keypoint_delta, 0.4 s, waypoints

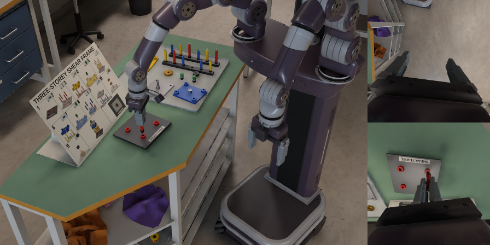R -183 1145 1363, 0 100 0, -26 0 -97, 11. L 228 996 1031, 0 100 0, 71 0 -70, 94. Base. Camera 2031, -1 65 76, 100 2 0

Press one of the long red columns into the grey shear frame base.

R501523504496500490502500511 L500500500 B500500500
